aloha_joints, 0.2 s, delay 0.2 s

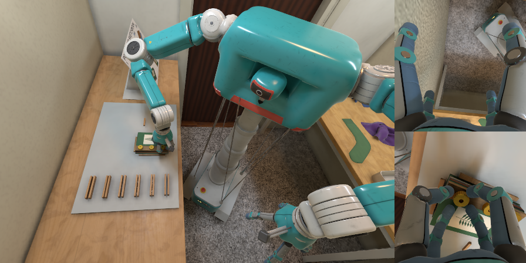R joints 34 58 -62 113 57 -78 137, 347 -292 56, 0 -1 -100, 23 -97 1, 28, tips 0 -21 123, 20 0 123, 0 20 123, -21 0 123. L joints 97 46 -94 83 -73 76 -37, 518 179 298, 0 0 -100, 0 -100 0, 126, tips 0 73 123, 73 0 123, 0 -73 123, -73 0 123. Torso joints 606. Base. Camera 714 -18 793, -57 -20 -79, -48 87 13
[1.695, 0.808, -1.647, 1.457, -1.282, 1.325, -0.648, 1.00, 0.000, 0.073, 0.123, 0.073, 0.000, 0.123, 0.000, -0.073, 0.123, -0.073, 0.000, 0.123, 0.589, 1.012, -1.078, 1.966, 0.986, -1.357, 2.383, 0.22, 0.000, -0.021, 0.123, 0.020, 0.000, 0.123, 0.000, 0.020, 0.123, -0.021, 0.000, 0.123, 0.606, 0.000, 0.000, 0.000]

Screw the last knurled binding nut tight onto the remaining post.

[1.696, 0.808, -1.647, 1.456, -1.281, 1.327, -0.648, 1.00, 0.000, 0.073, 0.123, 0.073, 0.000, 0.123, 0.000, -0.073, 0.123, -0.073, 0.000, 0.123, 0.701, 1.055, -1.229, 1.972, 1.025, -1.261, 1.526, 0.22, 0.000, -0.021, 0.123, 0.020, 0.000, 0.123, 0.000, 0.020, 0.123, -0.021, 0.000, 0.123, 0.605, 0.000, 0.000, 0.000]
